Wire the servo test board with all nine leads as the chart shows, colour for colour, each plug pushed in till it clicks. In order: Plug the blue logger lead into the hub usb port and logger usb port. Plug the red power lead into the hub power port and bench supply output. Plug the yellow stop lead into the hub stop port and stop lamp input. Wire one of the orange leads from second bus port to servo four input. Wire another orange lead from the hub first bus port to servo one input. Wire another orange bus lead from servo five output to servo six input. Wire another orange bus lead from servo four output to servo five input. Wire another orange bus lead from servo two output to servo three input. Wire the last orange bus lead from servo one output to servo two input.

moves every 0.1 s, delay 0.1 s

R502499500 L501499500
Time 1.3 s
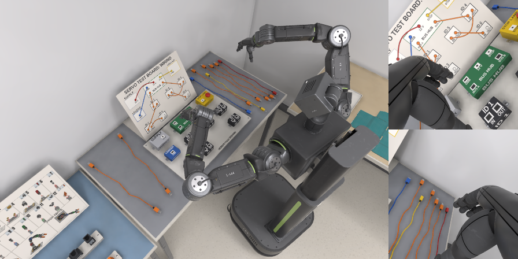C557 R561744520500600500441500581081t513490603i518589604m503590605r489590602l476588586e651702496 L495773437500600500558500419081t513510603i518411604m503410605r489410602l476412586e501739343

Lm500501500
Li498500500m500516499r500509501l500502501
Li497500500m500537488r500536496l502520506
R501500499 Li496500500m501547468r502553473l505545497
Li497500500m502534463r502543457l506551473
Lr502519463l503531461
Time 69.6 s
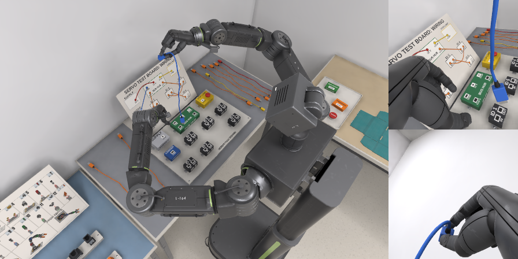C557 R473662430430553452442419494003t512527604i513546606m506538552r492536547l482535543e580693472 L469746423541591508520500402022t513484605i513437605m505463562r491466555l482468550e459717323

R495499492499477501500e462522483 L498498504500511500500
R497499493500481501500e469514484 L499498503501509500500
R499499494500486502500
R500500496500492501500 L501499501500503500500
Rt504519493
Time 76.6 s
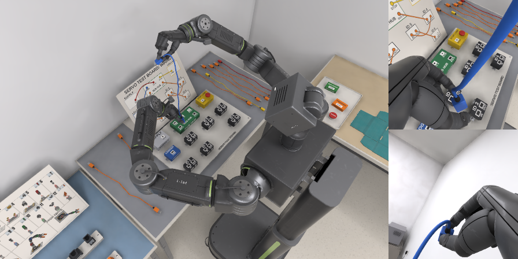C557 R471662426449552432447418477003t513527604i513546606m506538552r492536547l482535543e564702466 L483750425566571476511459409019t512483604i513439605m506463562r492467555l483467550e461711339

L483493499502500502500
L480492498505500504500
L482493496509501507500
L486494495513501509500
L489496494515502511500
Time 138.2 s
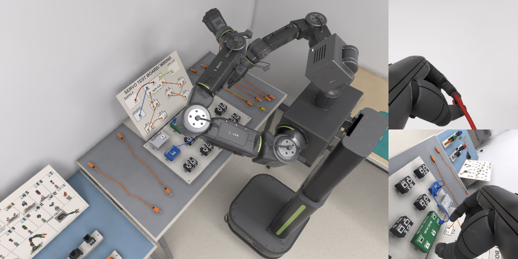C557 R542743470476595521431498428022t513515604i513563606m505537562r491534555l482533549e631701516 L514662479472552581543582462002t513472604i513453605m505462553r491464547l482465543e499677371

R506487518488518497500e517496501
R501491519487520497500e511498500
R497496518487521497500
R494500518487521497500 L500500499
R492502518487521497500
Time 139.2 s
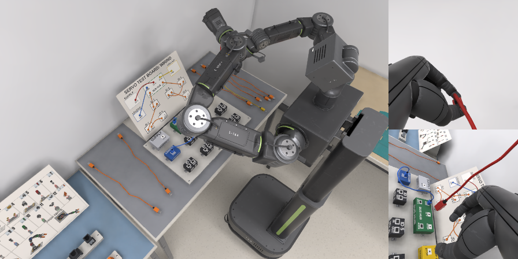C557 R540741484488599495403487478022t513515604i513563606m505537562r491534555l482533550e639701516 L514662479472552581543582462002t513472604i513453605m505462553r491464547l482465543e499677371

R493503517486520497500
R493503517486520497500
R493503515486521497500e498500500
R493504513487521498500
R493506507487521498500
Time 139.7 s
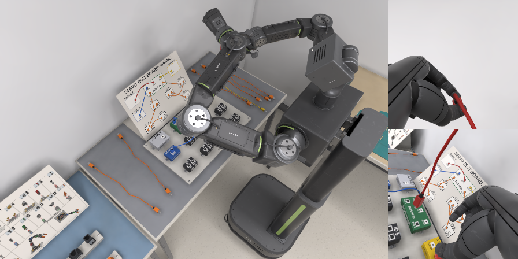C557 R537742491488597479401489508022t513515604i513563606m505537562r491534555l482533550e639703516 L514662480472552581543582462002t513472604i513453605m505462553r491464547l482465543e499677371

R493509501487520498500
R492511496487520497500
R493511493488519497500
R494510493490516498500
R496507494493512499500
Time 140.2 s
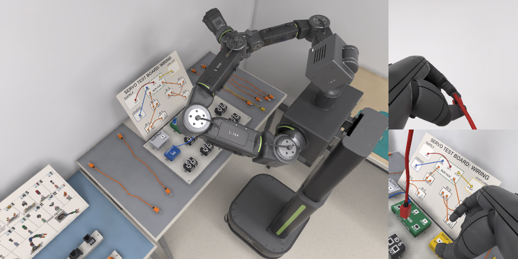C557 R534746491484592466407497537022t513515604i513563606m505537562r491534555l482533550e636704516 L514662480472552581543582462002t513472604i513453605m505462553r491464547l482465543e499677371

R498504496
R500501497498503500500
hold
hold
hold
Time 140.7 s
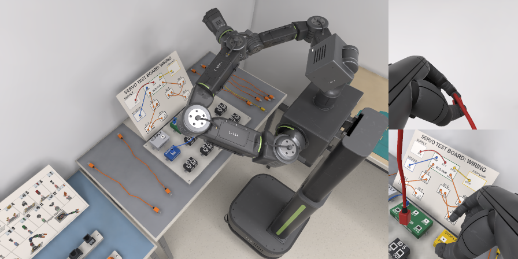C557 R533747490481591462410500544022t513515604i513563606m505537562r491534555l482533550e635706516 L514662479472552581543582462002t513472604i513453605m505462553r491464547l482465543e499677371

hold
hold
hold
hold
hold
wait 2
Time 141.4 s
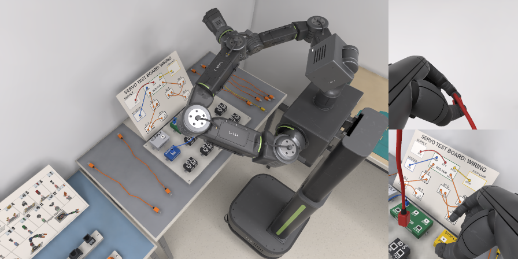C557 R533747490481591462410500544022t513515604i513563606m505537562r491534555l482533550e635706516 L514662479472552581543582462002t513472604i513453605m505462553r491464547l482465543e499677371

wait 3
R498501497500499498500t500502500i500497499
R496502494500497496500t500507499i500492498m500500499
R492504489500494492500t500502500i499499500m500500501
R489506485499491489500
R486507481499489487500m500500501
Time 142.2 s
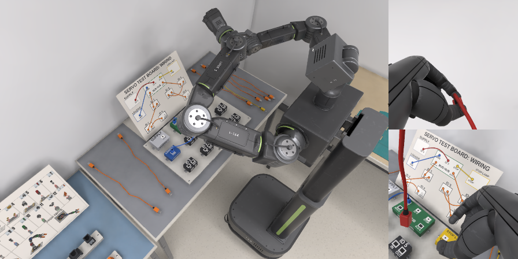C557 R532748489486591462409503542016t513519604i513559605m505536562r491534555l482533550e632705516 L514662480472552581543582462002t513472604i513452605m505462553r491464547l482465543e499677371

R485507478499489487500
R487505477499490490500e465494492
R489503477500493493500e473494493
R492501478500496496500
R495500479
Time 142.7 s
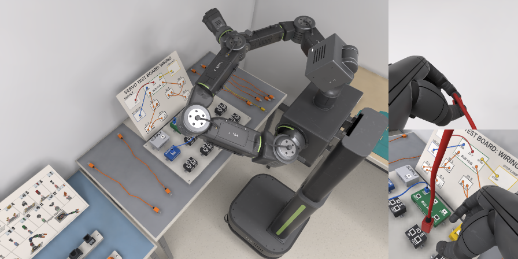C557 R527751481506591460406519528019t513518604i512562606m505536563r491534555l482533550e619704514 L514662479472552581543582462002t513472604i514452605m505462553r491464547l482465543e499677371

R496499483
R498499487
hold
R500500496
hold
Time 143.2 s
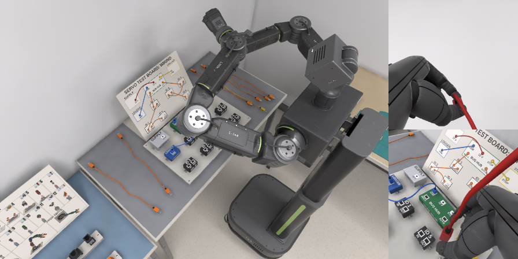C557 R525751475508591460406520527019t513518604i512562606m505536563r491534555l482533550e615703512 L514662479472552581543582462002t513472604i514452605m505462553r491464547l482465543e499678371

hold
hold
Rt500503500i500496500
Rt500505500i500494500
Rt500505500i500493500
Rt500505500i500493500
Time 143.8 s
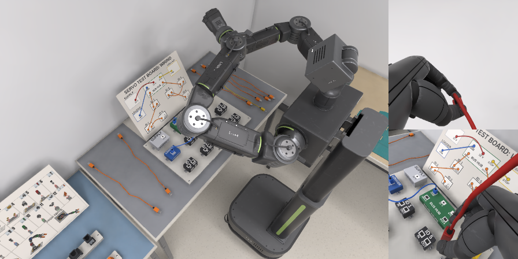C557 R525751474508591460406520527015t513520604i512559606m505536563r491534555l482533550e614703512 L514662479472552581543582462002t513472604i514452605m505462553r491464547l482465543e499678371

Rt500504500i501493500
Rt500504500i501493500
Rt500504500i501493500
Rt500504500i501493500
Rt500504499i501494498m500500499
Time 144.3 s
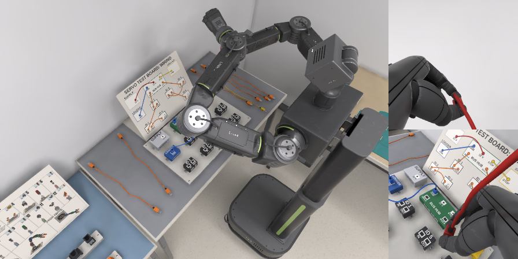C557 R525751474508591460406520527005t513526605i513549606m505536563r491534555l482533550e614703512 L514662479472552581543582462002t513472604i514452605m505462553r491464547l482465543e499678371

Rt501512496i502488494m500500498r500500498l500500499
Rt502519493i503482491m500500497l500500498
Rt502520492i503482491m500500497r500500498
Ri503481492m500500497r500500498l501500498
Rm500500497r500500498l501500498
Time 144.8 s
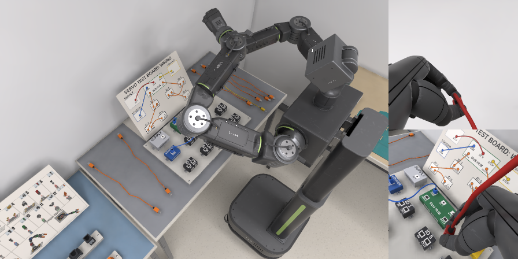C557 R525751474508591460406520527002t513527604i515547605m505537560r491534553l482533548e614703512 L514662479472552581543582462002t513472604i514452605m505462553r491464547l482465543e499678371

Rr500500498
Rt503518494i503480491m500500497r500500498l500500498 Lt504480492
hold
Rt504518493m500500498r500500498l500500498
Rt504519493m500500498r500501498
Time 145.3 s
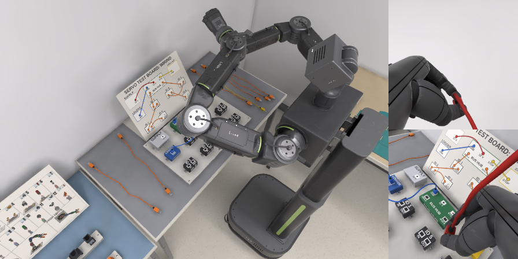C557 R525751474508591460406520527002t512528604i514547606m505537556r492534551l482533545e614703512 L514662479472552581543582462002t513472604i514453605m505462553r491464547l482465543e499678371

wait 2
Rm500501499r500501498l500501499
hold
R499500499 L498502496499500499500
R495501499500501500500 L494507492498500498500
R488502499500503501500 L485516484497500496500e494508480
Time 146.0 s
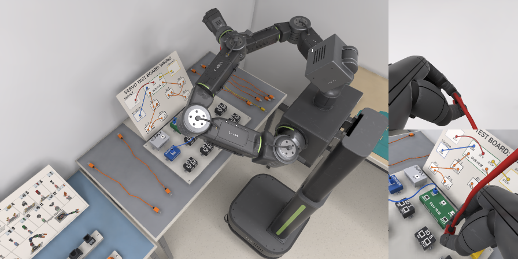C557 R525751474508591460406520527002t512528604i514547606m505538553r492536547l482534543e614703512 L514663479472552581543582462002t514472604i514453605m505462553r491464547l482465543e499678371

R481504500500506502500 L475525475495500494500e492513468
R475506500500507502500 L467534468493500493500e491518458
R470507500501508502500 L462538463492500491500e493522453
R469508500501509503500 L460541461492500491500e496524451
R468508500501509503500 L459543460491500490500e499524450
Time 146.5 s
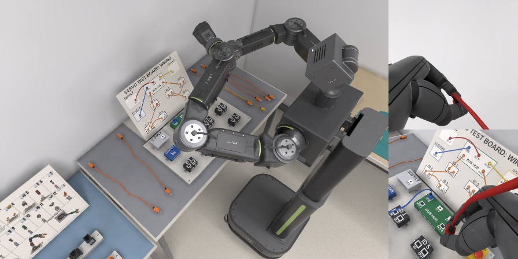C557 R517753475504591459408519533002t512528604i514547606m505538553r492536547l482534543e608704510 L504673470476559577549576457002t514472604i514452605m505462553r491464547l482465543e496683359

R469508500500510503500 L459542460491500490500e503521452
R469508501500509503500 L460542461491500490500
R469508501500509503500 L460542461491500490500
R469508501501509503500t504519493l500501500 L459542461491500490500
R469508501501509503500 L459543461491500490500
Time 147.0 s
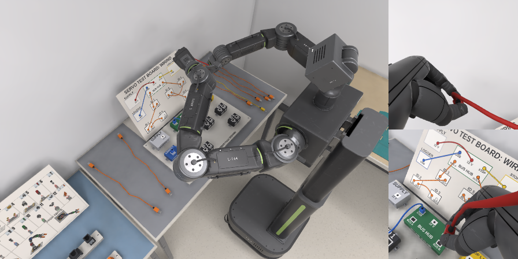C557 R503756475496591459412516545002t512528604i514547606m505538553r492536547l482534543e598706505 L487691454485571569559563448002t514472604i514452605m505462553r491464547l482465543e497692339

R468508501501510503500 L459542461491500490500
R468508501500510503500 L459543461491500490500
R469508501500510503500 L459542461491499491500
R471510501500509503500 L460543462491499491500t501480492
R475512501501508503500 L461543463491499491500
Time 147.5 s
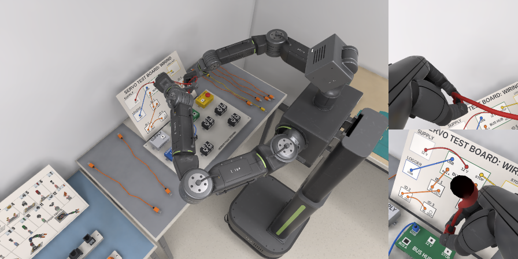C557 R489760476488591461418513556002t513527604i514547606m505538553r492536547l482535543e588709497 L470709438496580559566547441002t514472604i514452605m505462553r491464547l482465543e501699326

R481517500501506503500 L465546468492500490500e503507494
R487523499501504502500 L470550476492500490500e500504500
R493529499501503502500 L479556488491500491500
R497532498 L487562499491500491500
R499533499500502501500 L493566507491500491500
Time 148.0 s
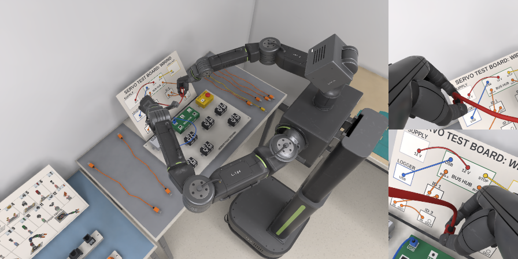C557 R481768475483591462422511562002t513527604i514547606m505538553r492536547l482535543e582714490 L456729426507586550572530437002t514472604i514452605m505462553r491464547l482465543e502702322

R500533498e495517489 L495569510491499491500
R500534497500502501500e495517488 L498570512492499491500
R501534497e493517487 L501570512493499492500
R500533497 L505569514494500494500
R501533498500501500500 L509569514495500496500
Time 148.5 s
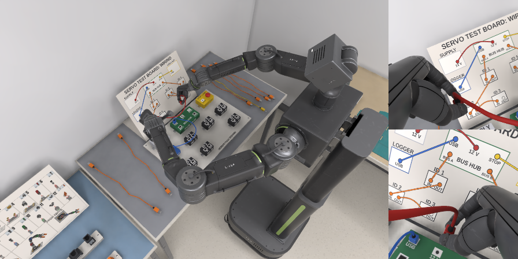C557 R480782475481591463424510564002t513527604i514547606m505538553r492536547l482535543e580721486 L453757430519590539575513435002t514472604i514452605m505462553r491464547l482465543e498707332

R500533498500502500500 L512567515497500497500
R501532498 L514564515498499498500
R501527498 L513555513498499499500e496520526
R501520498501501501500e498518485 L511542510e497515523
R501513499 L507526507499500500500
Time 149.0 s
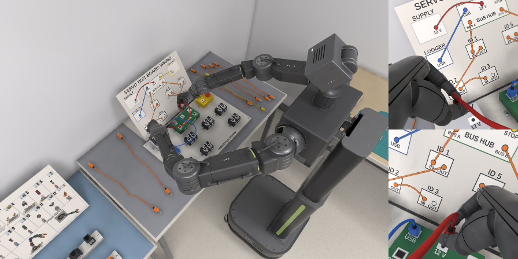C557 R479795474481591463425510565002t513527604i514547606m505538553r492536547l482535543e578729480 L457784435524591535575506434002t514472604i514452605m505462553r491464547l482465543e495715343

R502506499 L505513504
hold
hold
Lt500480492
hold
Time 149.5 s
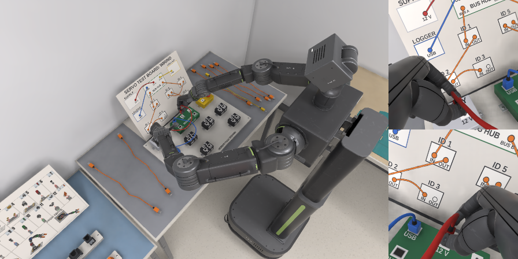C557 R479799474480591464425509565002t514527604i514547606m505538553r492536547l482535543e578732478 L459791437524591534575505434002t514472604i514452605m505462553r491464547l482465543e495718347

hold
hold
R503498500 L503498501
hold
Lt504481493
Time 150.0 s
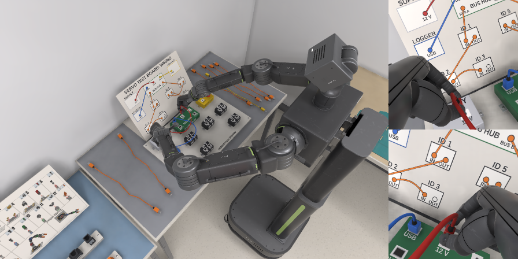C557 R479799474480591464425509565002t514527604i514547606m505538553r492536547l482535543e578732478 L458791437524591534575505434002t511472604i514452605m505462553r491464547l482465543e495718347

hold
R503499500
hold
hold
R503492499 L503491500t504480492
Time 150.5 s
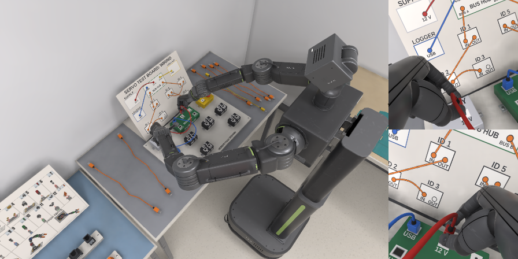C557 R479798474480591464425509565002t514527604i514547606m505538553r492536547l482535543e578732478 L459791437524591534575505434002t511472604i514452605m505462553r491464547l482465543e495718347

R502484499e503499505 L503481500
R502471500 L503464501
R503460500499499501500 L505451501
R506453502500498501500 L512443503502500502500
R511451504 L521441506503500504500t505480492
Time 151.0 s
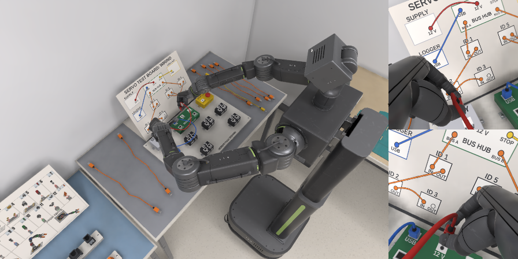C557 R479789474479591464425509565002t514527604i514547606m505538553r492536547l482535543e579730482 L459780438524591534575505434002t511472604i514452605m505462553r491464547l482465543e495714344

R521455508500497501500 L533445511505500506500
R530461512500497501500 L543449514506500507500
R539467516500496501500e535482539 L550452517508500508500
R545470519500496501500 L553453518509501509500e502495494
R548473520500496501500 L553454518509501510500
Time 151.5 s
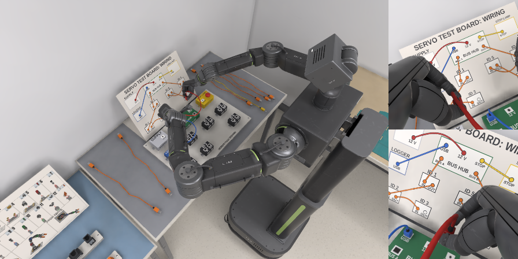C557 R489773478479591464422507562002t514527604i514547606m505538553r492536547l482535543e588722495 L473759442515590541574517435002t513472604i514452605m505462553r491464547l482465543e496709336

R548474520500496501500 L553454518509501510500
R548474520500496501500 L552454518509500509500
R548474521500496500500 L549452519509500509500
R548474521500495500500 L542448520509500510500
R549475521499495500500e530492514 L534444521509501510500e494487523
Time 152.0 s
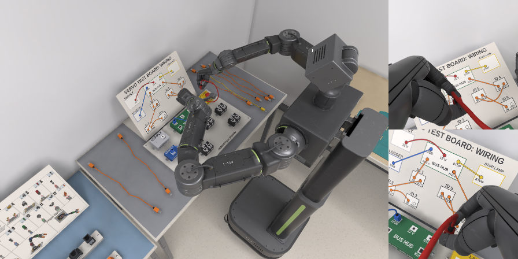C557 R507762486479591464419505559002t514527604i514547606m505538553r492536547l482535543e607717508 L493740450503585552571535438002t513472604i514452605m505462553r491464547l482465543e496707337

R548474520500495501500e549485517 L527441522510501511500e494482526
R548474521500496501500e550483514 L521438523510501511500
R549474520500496501500 L519437523510500511500
R548475519499496501500 L517435523510500511500
R543476515500496501500 L517435523510500510500
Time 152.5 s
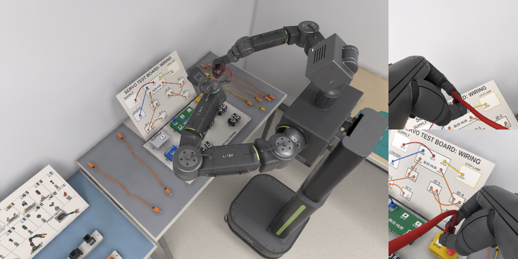C557 R526752495480591463416503554002t514527604i514547606m505538553r492536547l482535543e627711515 L502715459491577563564553444002t513472604i514452605m505462553r491464547l482465543e494701347

R535478509500496501500 L517436523510500511500
R520483494500496501500 L516436523510500511500e502475532
R504488479500495501500 L516437523510500511500e504473531
R489494465 L516436523510500511500e506472531
R480496456500496501500 L516437522510500511500e507474530
